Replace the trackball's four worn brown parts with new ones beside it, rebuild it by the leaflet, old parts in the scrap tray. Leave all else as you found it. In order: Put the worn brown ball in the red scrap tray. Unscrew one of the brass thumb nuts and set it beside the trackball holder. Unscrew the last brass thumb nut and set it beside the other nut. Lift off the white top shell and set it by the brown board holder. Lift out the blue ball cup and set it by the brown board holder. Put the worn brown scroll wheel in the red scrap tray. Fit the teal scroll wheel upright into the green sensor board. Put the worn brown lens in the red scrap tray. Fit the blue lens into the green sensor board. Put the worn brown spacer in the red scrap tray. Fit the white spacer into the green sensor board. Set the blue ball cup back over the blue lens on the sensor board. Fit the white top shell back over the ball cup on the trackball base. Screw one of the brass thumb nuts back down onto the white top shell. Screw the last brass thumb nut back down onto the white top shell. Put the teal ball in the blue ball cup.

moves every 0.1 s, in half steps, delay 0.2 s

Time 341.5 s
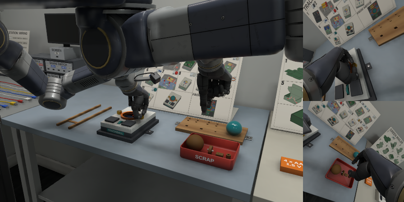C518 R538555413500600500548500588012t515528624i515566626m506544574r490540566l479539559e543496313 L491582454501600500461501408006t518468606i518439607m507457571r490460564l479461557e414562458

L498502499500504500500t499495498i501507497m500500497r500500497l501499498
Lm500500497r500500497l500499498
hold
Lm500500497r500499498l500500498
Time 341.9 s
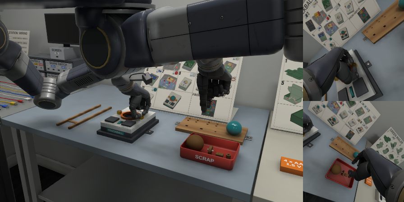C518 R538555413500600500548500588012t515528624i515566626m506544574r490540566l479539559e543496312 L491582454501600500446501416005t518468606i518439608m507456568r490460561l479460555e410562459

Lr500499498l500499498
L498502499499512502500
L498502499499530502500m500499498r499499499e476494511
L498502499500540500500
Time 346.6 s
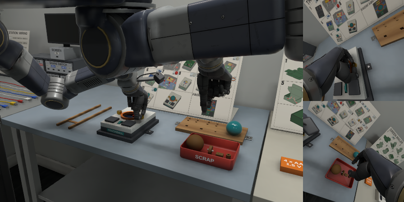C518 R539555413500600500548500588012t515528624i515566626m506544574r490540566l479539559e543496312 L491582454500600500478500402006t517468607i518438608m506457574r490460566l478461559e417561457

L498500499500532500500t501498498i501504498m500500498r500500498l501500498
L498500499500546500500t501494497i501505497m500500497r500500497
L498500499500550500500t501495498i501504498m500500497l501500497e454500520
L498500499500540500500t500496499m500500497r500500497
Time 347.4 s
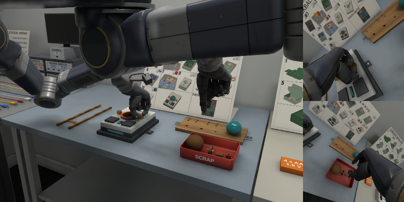C518 R538555413500600500548500588012t515528624i515566626m506544574r490540566l479539559e543496312 L491582454500600500446500416005t519468606i519439608m506457569r490460561l479461555e410561460

Lm500500497r500499497l500499498
hold
L498502499500510500500
L498502499500526500500m500499498r499499498l500499498
L500502500500536500500
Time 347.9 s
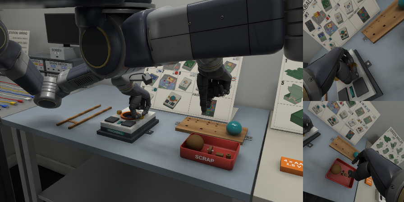C518 R538555413500600500548500588012t515528624i515566626m506544574r490540566l479539559e543496312 L491582454500600500446500416004t519468606i518439608m506457565r490459558l479460553e410561460

L500502500500540500500
L498502499501532498500t498495498m500499499r500498499l500499499e470496510
L498502501500516500500
hold
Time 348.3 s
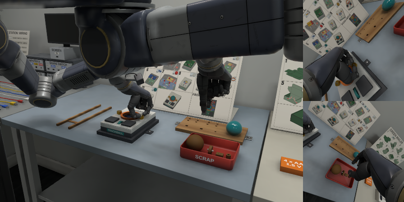C518 R538555413500600500548500588012t515528624i515566626m506544574r490540566l479539559e543496312 L491582454500600500426500433005t520468606i518439608m506456563r490458556l478459551e403561462

hold
hold
L498502499500518500500
L498502499500536500500
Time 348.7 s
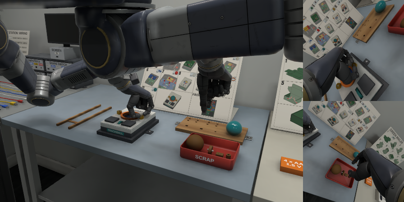C518 R538555413500600500548500588012t515528624i515566626m506544574r490540566l479539559e543496312 L491582454500600500423500436006t520468606i518440608m506455563r490457556l478458550e402560463

L498502499500542500500
L498502499500540500500
L498502499498524499500
L498502501t496494497
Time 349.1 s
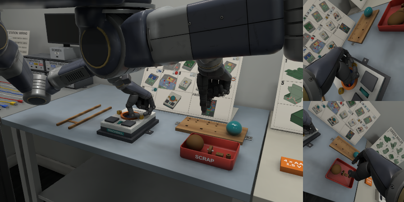C518 R538555413500600500548500588012t515528624i515566626m506544574r490540566l479539559e543496312 L491582454500600500410500457006t520468607i518439608m506455563r490457556l478458550e398560464

L498502501500502500500
hold
hold
Rt500499501i500502500m500500501
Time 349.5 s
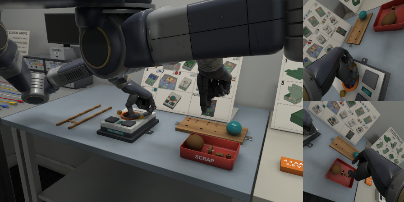C518 R538555413500600500548500588012t515528624i515566626m506544574r490540566l479539559e543496312 L492582454500600500407500464006t520468607i518440608m506455563r490457556l478458550e396559465

Rt500491502i500511502m499501512
Rt500477502i504525501m498511532
Rt500467500i506529500m498539547
Rt500469497i505526497m498561538
Ri506517497m502549519
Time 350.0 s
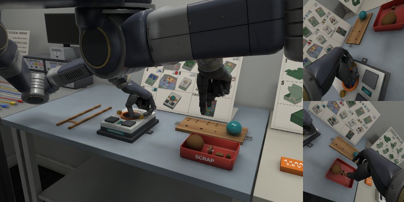C518 R538555413500600500548500588037t515513626i517584628m505547597r490540566l479539559e543496312 L492582454500600500407500464006t520468607i518440608m506455563r490457556l478458550e396559465

Rm503529503
Rm502509499
hold
hold
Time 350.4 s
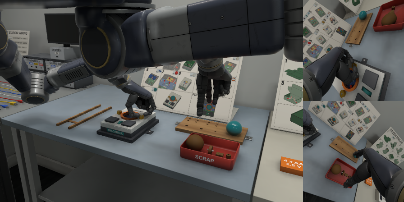C518 R538555413500600500548500588096t515488623i523606624m506604626r490540566l479539559e543496312 L492582454500600500407500464006t520468607i518440608m506455563r490457556l478458550e396559465

Lt498497498i501504498
R498500499t500503501i500496501m500496500 L496498501t500499500i500501500
R507502506t500511501i500488501m500488500 L496488501t500502500i500498500
R516506517i500486501m500488500 L498474501t500503501i500497500
R534512533t500511500m500489500 L498448499t500505500i500495500m500500501e516470522
R551518547t500504500i500499500m500499500 L498426499t499504500i499494500m500501505r500501502l500501501e524458530
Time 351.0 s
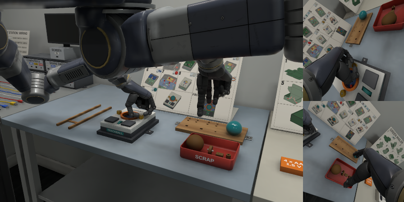C518 R540556414500600500548500588088t515495625i524597626m506599625r490540566l479539559e545497314 L491580454500600500407500463007t520469607i518439608m506455563r490457556l478458550e397558465

R562522556t500503500i500499500m500497500 L495410503t498503499i499496500m500502507r500502506l501502505e530452532
R569524563 L488404507500496500500m500502508r500502504l501503505e526450531
R570524565501498498500 L468410517500490500500t498500500m500500506r500502507l501502506e508454528
R569526563t500501500 L445426529500486500500t499500500m500499504e485466521
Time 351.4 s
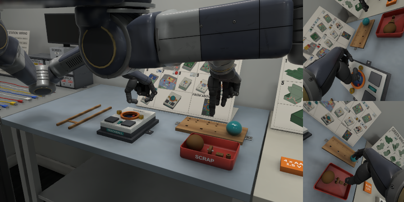C518 R552561425499600500547501588076t515502624i524592626m506593625r490540566l479539559e552500325 L491563455500600500407500463014t519474607i517433608m506457568r490458559l478460553e403548472

R560530558 L428452545500482500500r500501505l500500503e457486512
R549534546 L417474552500478500500r500500502e439502502
R529530528 L410490555500474500500m500500501l500500502e429512493
R510524509 L410498555499474502500e426516488
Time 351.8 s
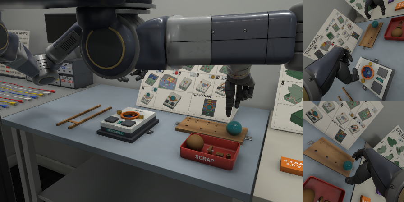C518 R565566436499600499547501588074t515502624i524591626m506591625r490540566l479539559e557504335 L481550461501600500411501454014t518474607i517433608m506456573r490460565l479461558e398544475

R500512500 L410500555499476502500e429516481
L410500555500476500500e430518475
R499500498 L412500555500474500500e430512475
L412500555499474502500e421494478
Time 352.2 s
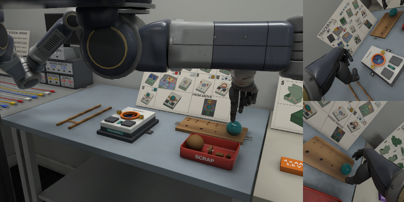C518 R569572440500600500547500588073t515503624i524591626m506591625r490540566l479539559e558508339 L462549473500600500421500438014t517474607i517433608m506456574r490460566l478461560e382547472

L412500555499476502500e422490474
L412498555500476500500e436500468
L412498555500476500500e448508465
R498498499 L415502554502476501500e456510466
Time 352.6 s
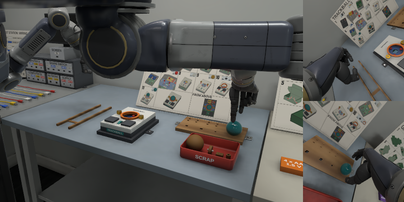C518 R570572440500600500547500588073t515503624i524591626m506591625r490540566l479539559e558508338 L443549486500600500434500425014t517474607i517433608m506456574r490460566l478461560e365548467

L425512546502478501500e465516464
L438522538500482500500e476520463
L464528523499490502500
L486526506
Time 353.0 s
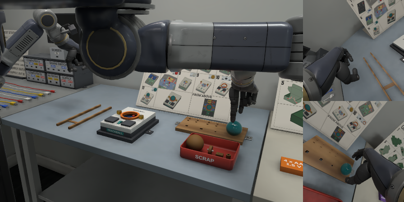C518 R569572440500600500547500588073t515503624i524591626m506591625r490540566l479539559e558508339 L424551499501600500450500413014t517474607i517433608m506456574r490460566l478461560e354552457

L498514499
L501504498
hold
hold
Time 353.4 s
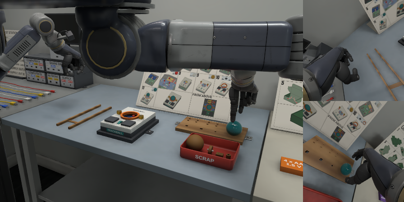C518 R569572440500600500547500588073t515503624i524591626m506591625r490540566l479539559e558508339 L421556501500600500453500412014t517474607i517433608m506456574r490460566l478461560e354554454

hold
hold
hold
L498500499
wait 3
R499510498
R497524497
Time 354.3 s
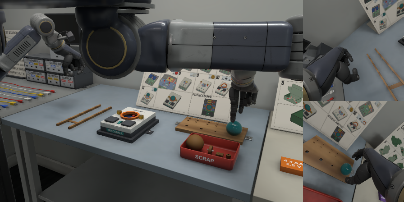C518 R569572440500600500547500588073t515503624i524591626m506591625r490540566l479539559e558508339 L421556501500600500452500412014t517474607i517433608m506456574r490460566l478461560e354554454

R499538498
R501546498t500505500i500496500m500496500
R499540498t500512500i500489500m500488500
R498526499t500512500i500489500m500488500
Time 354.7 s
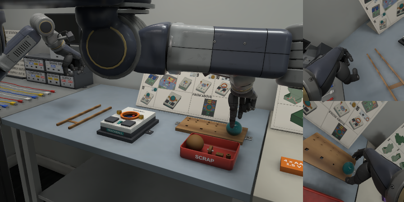C518 R569578440500600500547500588073t515503624i524591626m506591625r490540566l479539559e558511339 L421556501500600500452500412014t517474607i517433608m506456574r490460566l478461560e354554454

R498510499t500511500i500489500m500489500
Rt500503500i500499500m500499500
Rt500506499i500498499m500497499r500500498l500500498
R499500498t501510499i499497500m500496499r500500497
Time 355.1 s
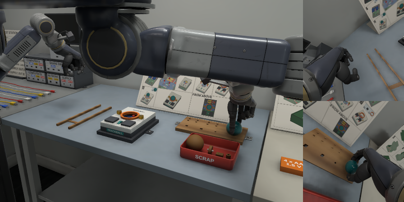C518 R569583440500600500547500588049t515515624i524579626m506579626r490540566l479539559e558516339 L421556501500600500452500412014t517474607i517433608m506456574r490460566l478461560e354554454

Ri499496500m500495499l501500497
Rt501510499i500494500m500493499r500500497
R499496498t500511499i500493499m500492499r500500497l501500498
R498488499l500500498
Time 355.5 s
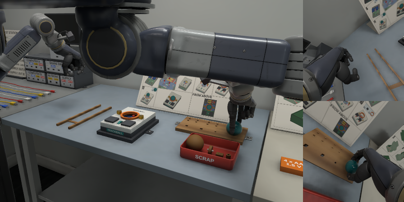C518 R569583440500600500547500588047t515517624i523579626m506579625r490540563l479539557e558516339 L421556501500600500452500412014t517474607i517433608m506456574r490460566l478461560e354554454

R498478499r500500497l500500498
R498466499e502476501
R496454499t501512498i499495499r500501497l500501498e502468501
R487434500e502464501
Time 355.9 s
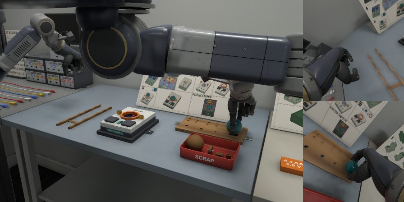C518 R569579440500600500547500588046t515516625i524577625m506577626r490540560l479540554e558513339 L421556501500600500452500412014t517474607i517433608m506456574r490460566l478461560e354554454

R474422503e500456506
R447426511r500501498l500501498e502456513
R418442515e503464524
R401466518e506474537
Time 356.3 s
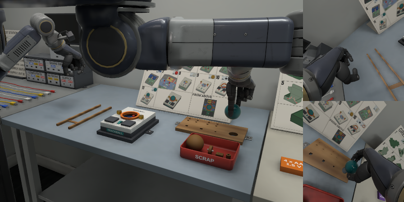C518 R563565441500600500547500588046t515516624i524577625m506577626r490541557l479541552e558504339 L421556501500600500452500412014t517474607i517433608m506456574r490460566l478461560e354554453

R394486520r499501499e508486557
R393496522e509490567
R391500522e505492579
R392500520e504500585
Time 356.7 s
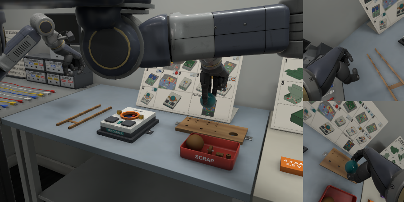C518 R541560446500600500547500588046t515516624i524577625m506577626r490542556l478541551e560500350 L421556501500600500453500412014t517474607i517433608m506456574r490460566l478461560e354554454

R392498520e496500597
R392498520e487496607
R392500520e479498611
R391498522e467500617
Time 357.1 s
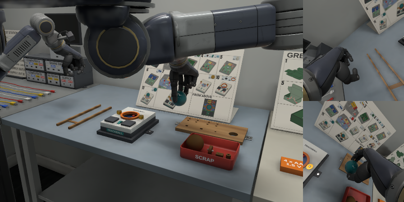C518 R521561450500600500547500588046t515516624i524577625m506577626r490542556l478541551e560500364 L421556501500600500452500412014t517474607i517433608m506456574r490460566l478461560e354554454

R392500520e457502616
R392500520e447504614
R396502519e439504605
R419520513
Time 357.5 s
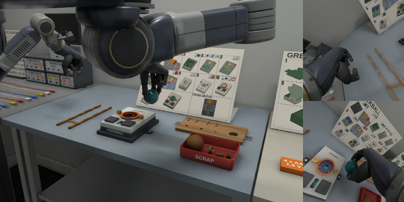C518 R497561455500600500547500588046t515516624i524577625m506577626r490542556l478541551e554499389 L421556501500600500452500412014t517474607i517433608m506456574r490460566l478461560e354554454

R445540509
R472540502
R492530498
R501516498
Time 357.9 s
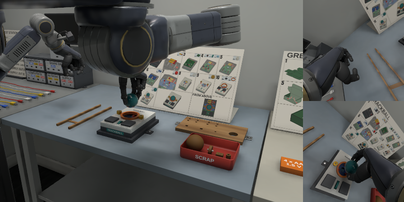C518 R481567459500600500547500588046t515516624i524577625m506577626r490542556l478541551e542503408 L421556501500600500452500412014t517474607i517433608m506456574r490460566l478461560e354554454

hold
R501500498 L501498498
hold
hold
hold
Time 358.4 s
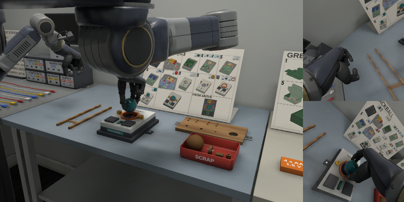C518 R481570459500600500547500588046t515516624i524577625m506577626r490542556l478541551e541505409 L421556501500600500452500412014t517474607i517433608m506456574r490460566l478461560e354554454

hold
hold
Rt499512498r500501500
R501498496
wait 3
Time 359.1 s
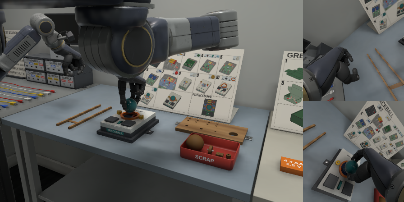C518 R481570459500600500547500588046t514516624i524577625m506577626r490543556l478541551e542506409 L421556501500600500452500412014t517474607i517433608m506456574r490460566l478461560e354554454

R501506498
R501516498500502500500e494506505
R501524498e496506505
R501526498t501509499i500497500m500495499
R499520498t500503500i500499500m500498500
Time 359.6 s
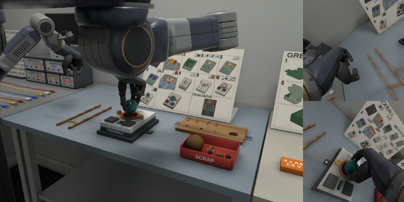C518 R481572459500600500547500588046t514516624i524577625m506577626r490543556l478541551e541507409 L421556501500600500452500412014t517474607i517433608m506456574r490460566l478461560e354554453

R499516496t500499500i500501500m500501500
Rt500498500i500502500m500502500
Rt500497500i500503500m500503500
Rt500496500i500504500m500504500
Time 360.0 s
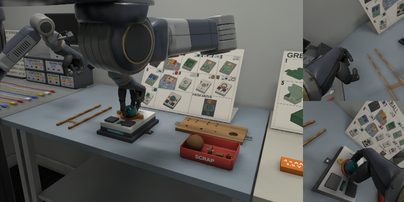C518 R481577459500600500547500588049t514515624i524578625m506579626r490543556l478541551e541509410 L421556501500600500452500412014t517474607i517433608m506456574r490460566l478461560e354554453

Rt500493500i500507500m500507500r500498504l500500503
Rr500499504l500499503
R501500498r500498507l501498506
R501498498t501498500l500499503
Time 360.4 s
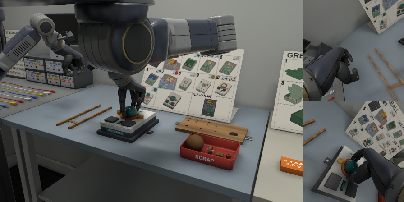C518 R481577459500600500548500588060t514510624i524584625m506584626r490542558l478541552e541509410 L421556501500600500452500412014t517474607i517433608m506456574r490460566l478461560e354554453

R501486498r500500504l500500503
R501470498r500500502l500500502
R501444498r500500502
R504420495e510454488
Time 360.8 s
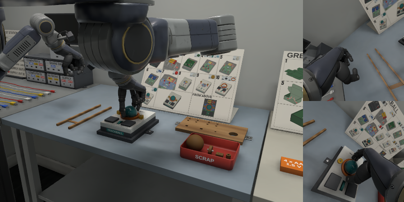C518 R481575459500600500548500588065t515507624i524586625m506586626r490541564l478540557e541507409 L421556501500600500452500412014t517474607i517433608m506456574r490460566l478461560e354554453

R515406484r500500501l501500501e516446475
R531406472e528450456
R553430455e547464428
R572456440l500499501e556480404
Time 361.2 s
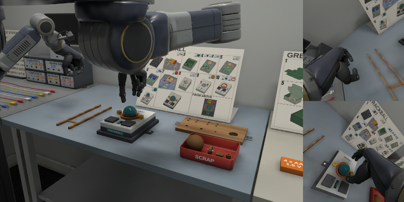C518 R483558457500600500548500588065t515507624i524586625m506587626r490541565l479540559e545497404 L421556501500600500452500412014t517474607i517433608m506456574r490460566l478461560e354554453

R583478433e560496382
R586492430e554510368
R586500430e541516356
R586500430e526520345
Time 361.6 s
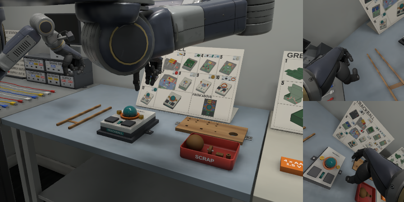C518 R497549446500600500548500588065t515507624i524586625m506587626r490541566l479539559e554494387 L421556501500600500452500412014t517474607i517433608m506456574r490460566l478461560e354554453

R586500430e507526337
R586500430e488530333
R586498430e468534336
R583500431e449532349
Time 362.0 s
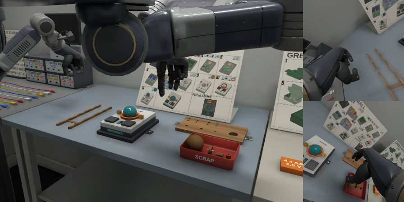C518 R518549429500600500547500588065t515507624i524586625m506587626r490541566l479539560e559501343 L421556501500600500452500412014t517474607i517433608m506456574r490460566l478461560e354554453

R575510437
R564520448
R539526468
R514528488
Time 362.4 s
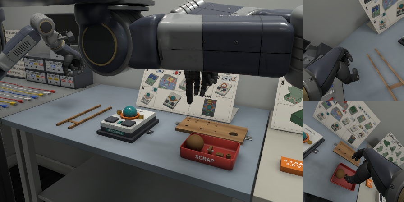C518 R533550416500600500547500588065t515507624i524586625m506587626r490541566l479539560e550507320 L421556501500600500452500412014t517474607i517433608m506456574r490460566l478461560e354554453

R503518497
hold
hold
hold
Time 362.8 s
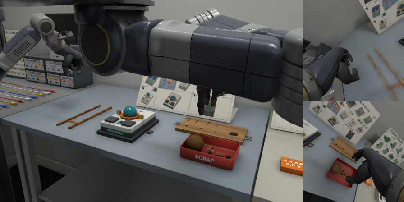C518 R538555412500600500547500588065t515507624i524586625m506587626r490541566l479539560e545512313 L421556501500600500452500412014t517474607i517433608m506456574r490460566l478461560e354554453

hold
hold
hold
hold
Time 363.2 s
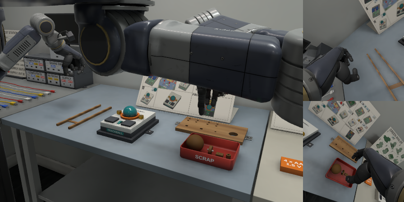C518 R538555412500600500548500588065t515507624i524586625m506587626r490541566l479539560e545512312 L421556501500600500452500412014t517474607i517433608m506456574r490460566l478461560e354554453

hold
hold
hold
hold
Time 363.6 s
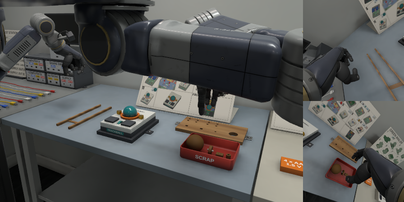C518 R538555412500600500548500588065t515507624i524586625m506587626r490541566l479539560e545512312 L421556501500600500452500412014t517474607i517433608m506456574r490460566l478461560e354554453

done
